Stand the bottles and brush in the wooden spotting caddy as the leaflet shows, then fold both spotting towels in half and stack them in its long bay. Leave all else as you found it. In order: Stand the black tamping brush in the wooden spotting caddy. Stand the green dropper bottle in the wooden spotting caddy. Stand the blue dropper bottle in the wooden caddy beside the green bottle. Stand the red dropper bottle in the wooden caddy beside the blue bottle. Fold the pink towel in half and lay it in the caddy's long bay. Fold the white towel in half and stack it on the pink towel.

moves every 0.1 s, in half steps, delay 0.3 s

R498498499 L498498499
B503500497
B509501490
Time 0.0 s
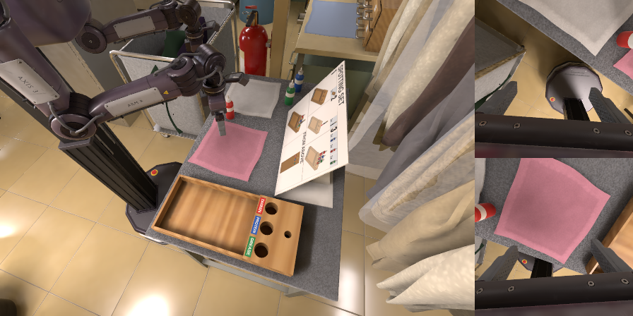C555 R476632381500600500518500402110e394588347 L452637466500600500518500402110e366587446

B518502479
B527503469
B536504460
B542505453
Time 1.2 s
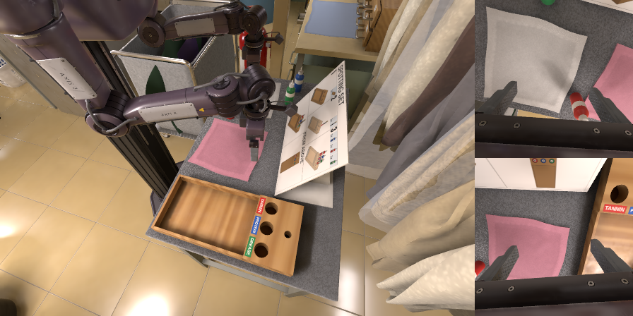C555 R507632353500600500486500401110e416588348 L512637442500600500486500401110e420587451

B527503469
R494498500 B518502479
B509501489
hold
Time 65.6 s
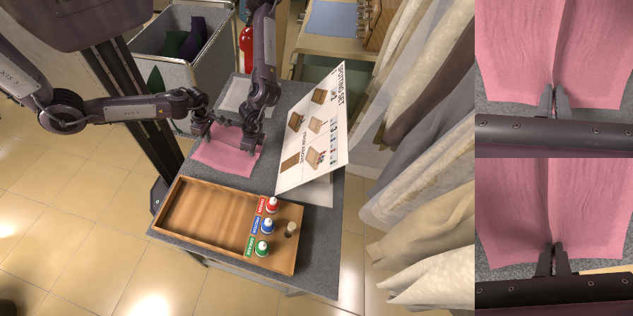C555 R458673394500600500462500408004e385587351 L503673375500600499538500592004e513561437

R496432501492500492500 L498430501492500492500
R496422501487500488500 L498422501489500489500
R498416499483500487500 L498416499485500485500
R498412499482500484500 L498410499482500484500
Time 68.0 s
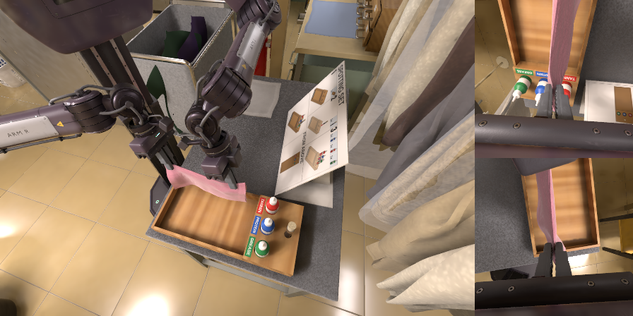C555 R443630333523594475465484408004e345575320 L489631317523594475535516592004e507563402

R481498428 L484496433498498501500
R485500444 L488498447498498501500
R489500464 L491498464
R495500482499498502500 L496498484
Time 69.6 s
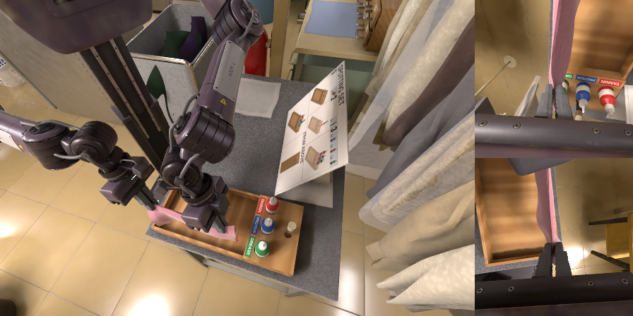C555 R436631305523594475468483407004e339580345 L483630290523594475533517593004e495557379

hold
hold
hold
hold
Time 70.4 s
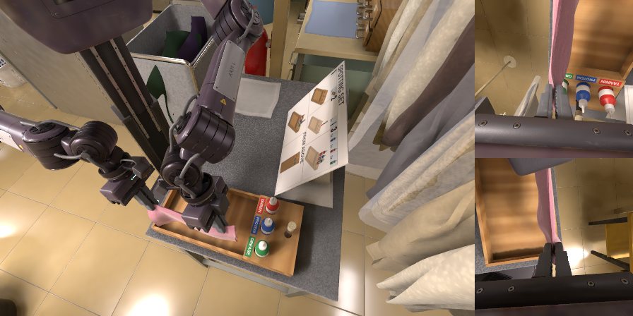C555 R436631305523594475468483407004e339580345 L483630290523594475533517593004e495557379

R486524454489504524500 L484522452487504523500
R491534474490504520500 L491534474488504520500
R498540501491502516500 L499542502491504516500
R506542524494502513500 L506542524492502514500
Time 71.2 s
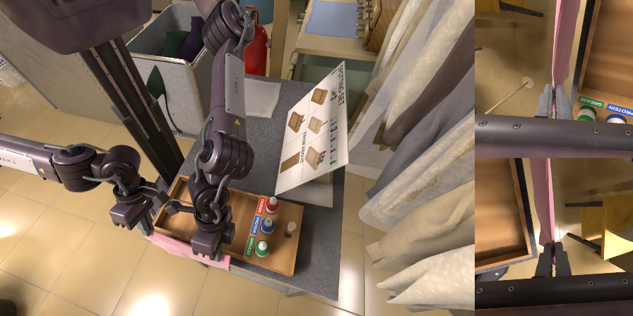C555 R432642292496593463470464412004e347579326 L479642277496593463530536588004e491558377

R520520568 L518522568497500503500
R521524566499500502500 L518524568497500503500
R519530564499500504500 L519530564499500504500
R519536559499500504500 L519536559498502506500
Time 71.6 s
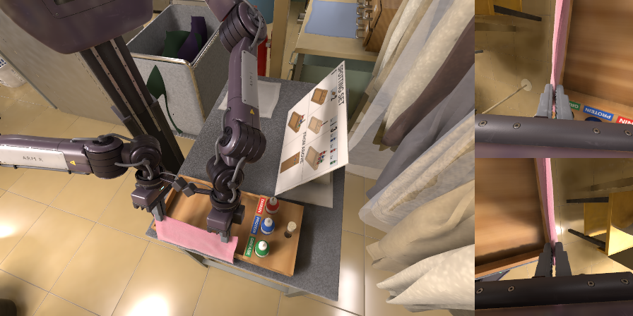C555 R436648305491592461471460413004e353579321 L483648290492592462529539587004e499563390

R516540554499500504500 L516540554
R515540550497502503500 L515540550497500503500
R511540543 L511540541
R509542536500500500500 L509542536
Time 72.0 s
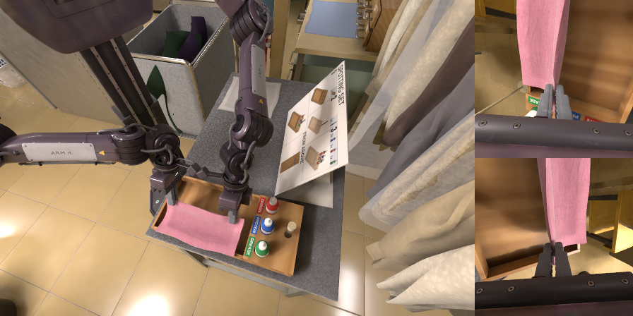C555 R441655319489591461472459413004e362581321 L487655304489591460528541587004e504567403

R506538529 L506536529
R504528522500500500518 L506530523500500500518
R503516513 L503516511
hold
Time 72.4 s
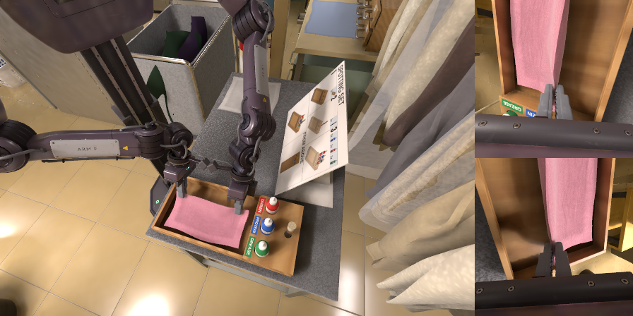C555 R444664328487590459472457414004e371583323 L490664313488591459528542586004e505569410

L498498501
hold
hold
R498498501502500499500 L499500502502500499500
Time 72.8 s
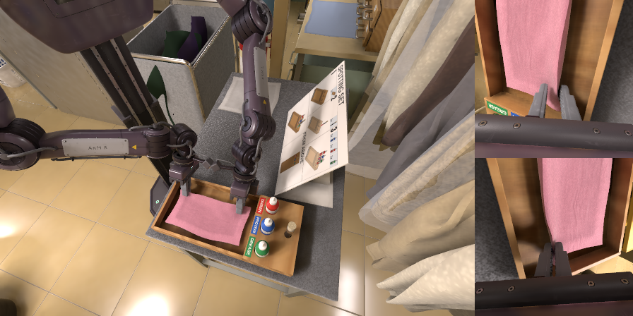C555 R445668331487590459472457414004e374583324 L491668316487591459528542586022e504569411

R491502510511500497500 L509502505511500497500
R485504517523500494500 L519502505523500494500
R482502520527500491500 L522500504527500491500
R481502517526500491500 L519500505526500491500
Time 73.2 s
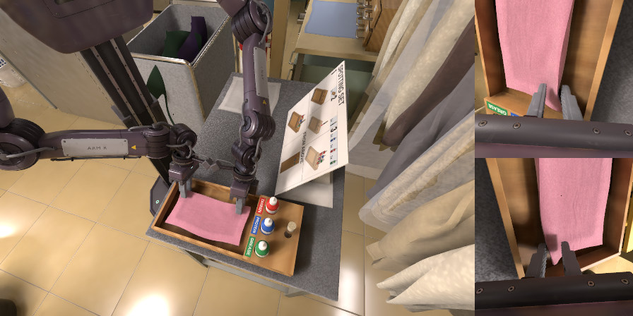C555 R445668331487591460472458414022e374583324 L491668316488591460528542587022e504569411

R487502511514500494500 L511500505516500494500
hold
R501498502 L501498504
hold
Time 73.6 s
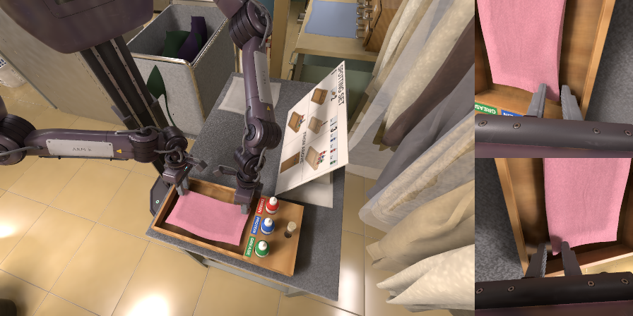C555 R441669335493597478470476408022e363584329 L496669317493597477530524592022e502567401

hold
hold
hold
R499500502 L499498504
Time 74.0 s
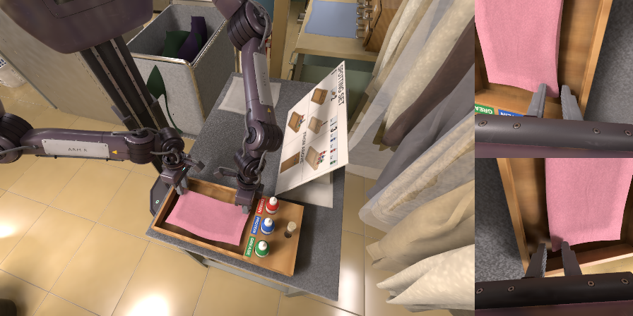C555 R441669335494598479470478407022e362584330 L497669317494598479530521593022e502566399

hold
hold
hold
R500472506 L500474506
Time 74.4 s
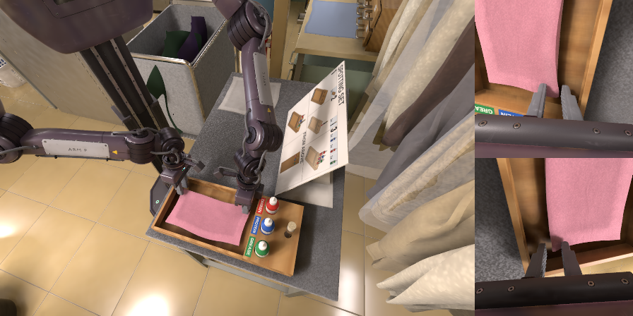C555 R441669335494598479470478407022e362584330 L497669317494598479530521593022e502566399

R503446511 L501450513500498500500
R506432510501508498500 L503442513500492500500
R508428500500518494519 L498448514499484502519
R516428471498534485500 L486456513501466502500
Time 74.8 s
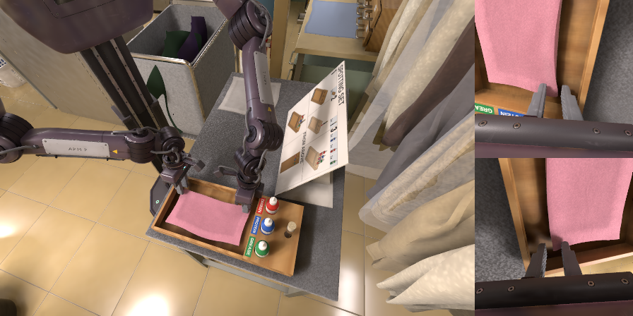C555 R441667336494598479470478407022e362584330 L497667318494598480530521593022e503566401

R524432438498550479500 L473462513503450503500
R526444422500556477500 L465468513503442505500
R527454418502558478500 L463476514503438505500
R528462416502560478500 L460482516501436504500
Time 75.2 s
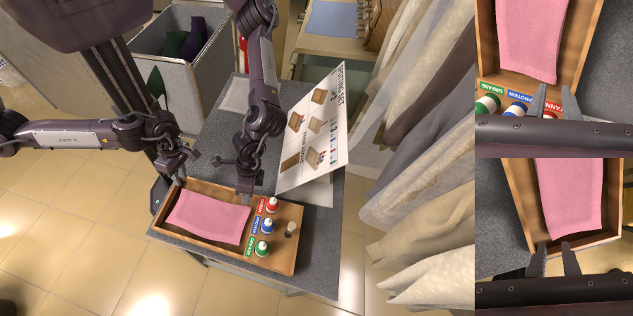C555 R444651334497598480455480413022e357584334 L496656321496598479515521596022e507565407

R528466414503560476500 L459484513498436506500
R529468413503558476500 L459484513496438505500
R527470410505558476500 L457486513497438503500
R529472406507556477500 L457488513497436503500
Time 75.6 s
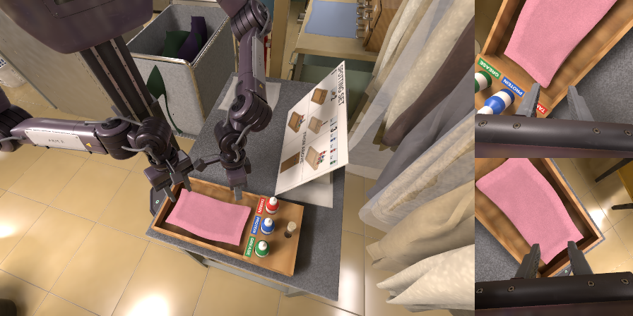C555 R450641316505598481419492441041e358586339 L488650324502598480470520593041e503571412

R528476408508550479500 L457490513496436505500
R525480426506538485500 L457490513495438505500
R519486449503524490500 L454490514493440504500
R508492473 L452490516491440504500
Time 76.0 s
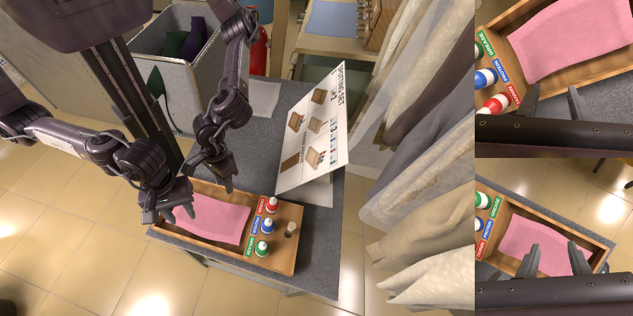C555 R457634296514597481402510482041e367588344 L479647327509598480429520568041e494577416

R502496494499502498500 L452490516491444502500
L458492515493456502500
L470496512495470503500
L486498506498486501500
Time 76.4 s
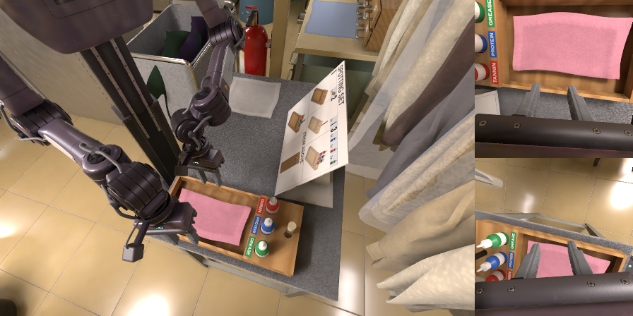C555 R461632283517597481402518503041e376588344 L470645329514597480406519527041e485583421

L495500503
hold
hold
R497498503
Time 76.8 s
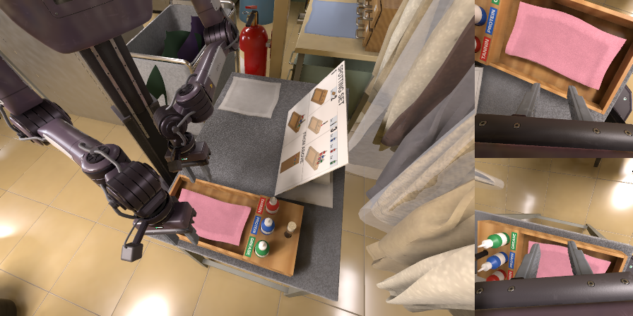C555 R461632283518596481402519503041e376588344 L463644332518597481402518502041e482584423

hold
hold
R499498504
hold
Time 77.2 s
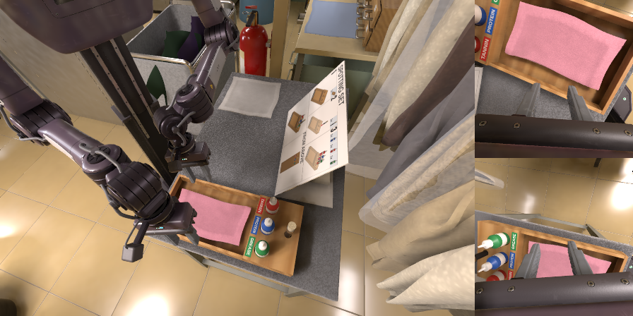C555 R461632283518597481402519503041e376588344 L463644331518597481402518502041e482584423

hold
hold
B500501502
B499501507
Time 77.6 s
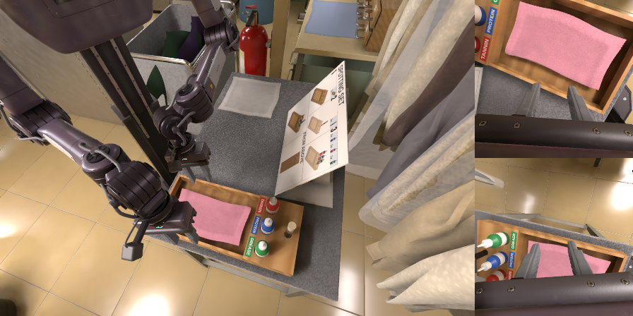C555 R461632284518597481402519503041e375588344 L463644331518597481402518503041e482584423

R499498502 B499502515
B499503524
B498505531
L501500502 B498506538
B497507545
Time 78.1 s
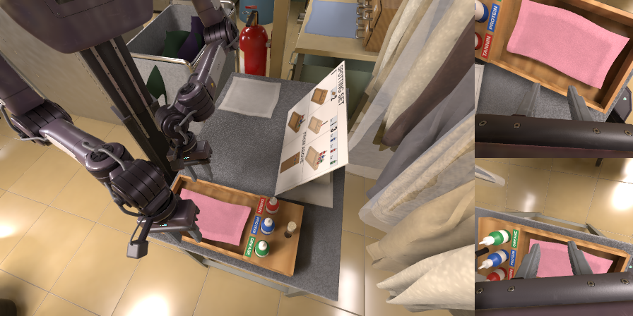C555 R463632285518597481402519500041e377588344 L465644333518597481402519500041e481584426

B497507551
B496508557
B496509563
B496510568
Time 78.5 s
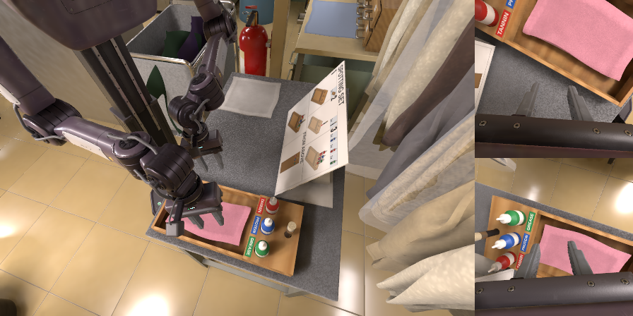C555 R478632295520597484402519489041e385588344 L473644343520597483402518489041e479584437

B496510572
B495511575
B494511577
B494511579
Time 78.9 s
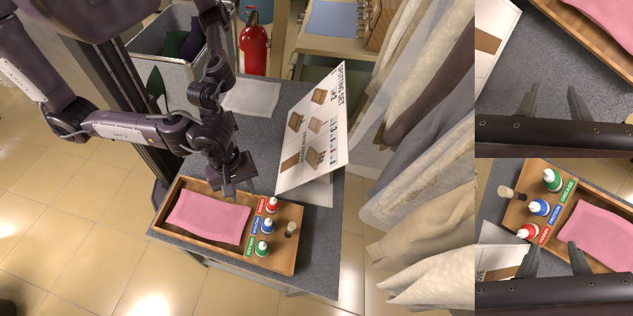C555 R498632315523597488406519471041e398588345 L485644361523597488406518471041e473584455

B495511581
B495512582
B495512581
B495511580
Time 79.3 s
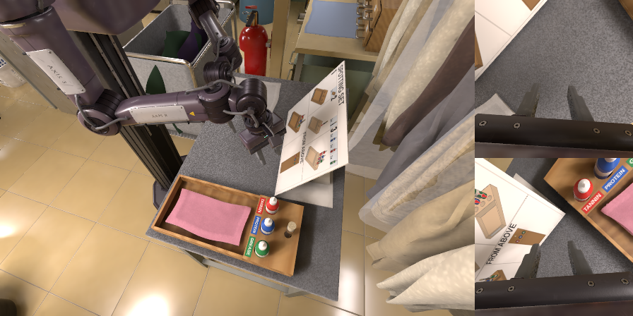C555 R518632345525597494416519449041e413588351 L494644387525597493416518449041e460584475

B495511578
B495511575
B495510572
B495510568
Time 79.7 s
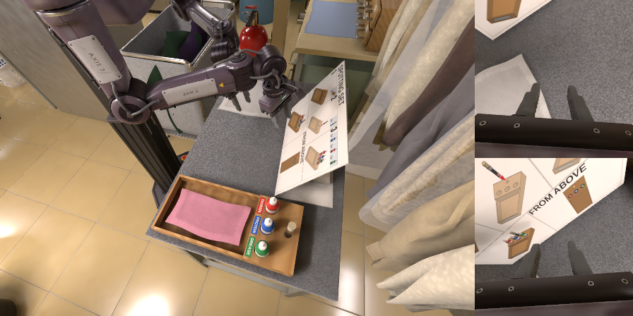C555 R530632381526597500431519430041e428588360 L497644416526597500431518430041e442584492

B496509563
B497508558
B497507552
B497507545
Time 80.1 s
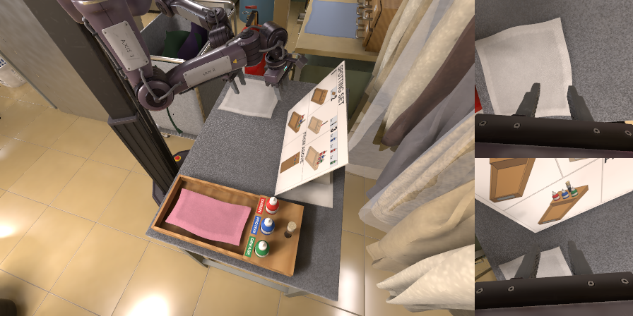C555 R533632415525597506448519416041e438588371 L493644441525597506449518416041e423584503

B497506538
B498504531
B499503523
B499502516
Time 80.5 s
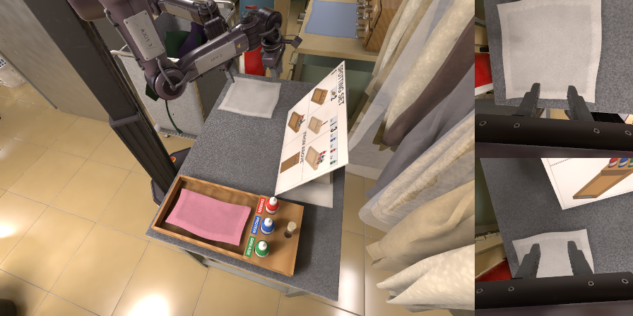C555 R531632439524597510463519409041e444588381 L487644458524597510463518409041e407584508

B500501508
hold
hold
hold
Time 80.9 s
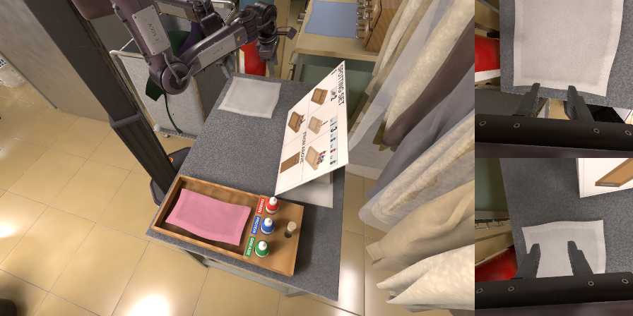C555 R528632450523597512470519406041e446588385 L483644466523597511470518406041e400584510

hold
hold
R497522503499500504500 L498512501497500503500
R498548506496498507500 L497526503496498507500
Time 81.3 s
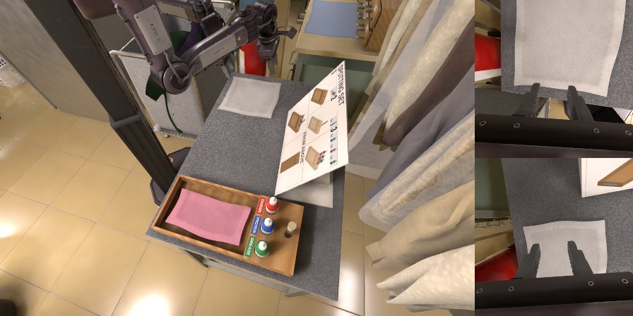C555 R529632451523597512470519406041e447588386 L483644466523597512470518406041e400584510

R498570508493498510500 L496538505495498511500
R497584510492498512500 L495544505494498513500
R497588510494498515500 L495548505492498514500
R498586508494498515500 L495548505492498514500
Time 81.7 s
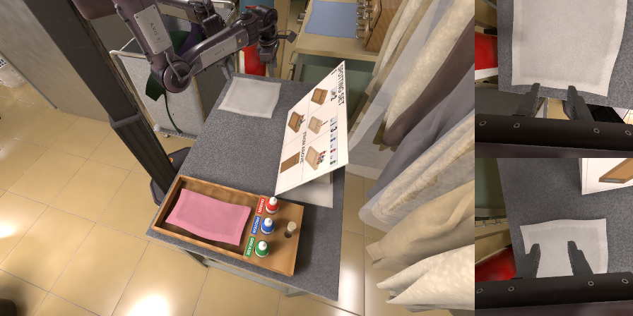C555 R528637451520597511470517406041e447588387 L483647467521597510470516406041e400584508

R496578505492498512500 L495552503492498512500
R497568503492500512500 L496556501492500512500
R498558501495500511500 L498556501495500511500
R498548499498500508500 L498548499495500509500
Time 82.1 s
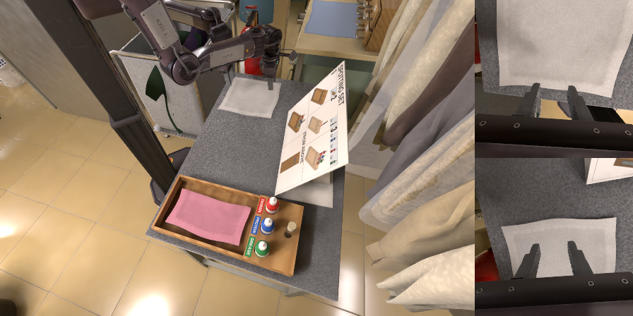C555 R528656453509599505470508405041e453586395 L482658468510599505471508405041e402585504

R499536498499500504500 L498536499
R498522499 L499524498
R496510499 L498512499
R496502499500500500500 L498502501500500500500
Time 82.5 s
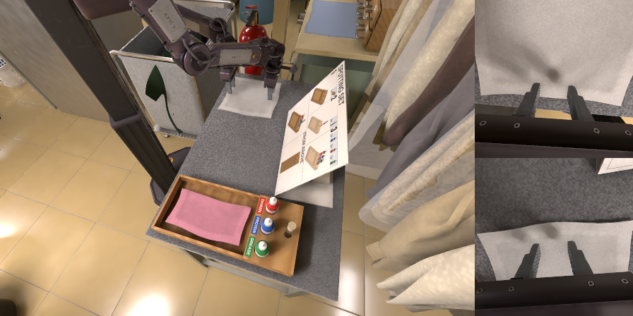C555 R528670454501600501470501405041e460584401 L482670468501600500471501404041e407585501

hold
hold
R498502499
R498504499
